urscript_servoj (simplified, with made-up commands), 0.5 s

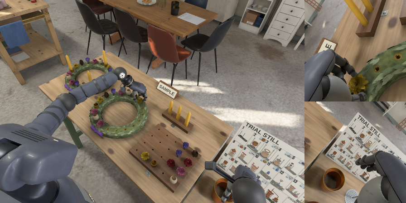R joints 91 82 -66 120 80 -83 37, 469 -363 216, 0 0 -100, 100 0 0, 96, tips 15 -12 123, 21 106 124, 4 106 125, -13 107 122, -28 104 102. L joints 64 39 -50 66 81 -68 -31, 672 262 27, 0 0 -100, -69 72 0, 18, tips 15 -24 124, 15 -69 125, 6 -44 63, -10 -42 56, -22 -42 51. Torso joints 649. Base. Camera 104 -287 869, 53 42 -73, 65 -76 4
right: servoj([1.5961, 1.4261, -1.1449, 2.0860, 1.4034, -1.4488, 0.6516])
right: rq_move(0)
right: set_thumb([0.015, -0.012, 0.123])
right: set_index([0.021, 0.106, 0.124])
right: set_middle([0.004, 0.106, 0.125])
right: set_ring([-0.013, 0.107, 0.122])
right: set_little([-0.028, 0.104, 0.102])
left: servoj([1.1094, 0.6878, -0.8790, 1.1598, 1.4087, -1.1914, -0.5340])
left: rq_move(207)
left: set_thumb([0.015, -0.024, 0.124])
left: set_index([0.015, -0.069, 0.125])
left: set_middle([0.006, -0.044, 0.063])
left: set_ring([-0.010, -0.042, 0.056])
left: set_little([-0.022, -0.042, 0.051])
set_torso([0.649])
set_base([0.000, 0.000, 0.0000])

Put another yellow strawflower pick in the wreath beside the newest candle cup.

right: servoj([1.5957, 1.4271, -1.1451, 2.0854, 1.4038, -1.4478, 0.6505])
left: servoj([1.1682, 0.6875, -0.8724, 1.2117, 1.3983, -1.2581, -0.4584])
left: rq_move(186)
left: set_thumb([0.015, -0.018, 0.124])
left: set_index([0.015, -0.075, 0.125])
left: set_middle([0.006, -0.043, 0.066])
left: set_ring([-0.010, -0.041, 0.058])
left: set_little([-0.022, -0.041, 0.052])
set_base([0.000, 0.000, -0.0001])
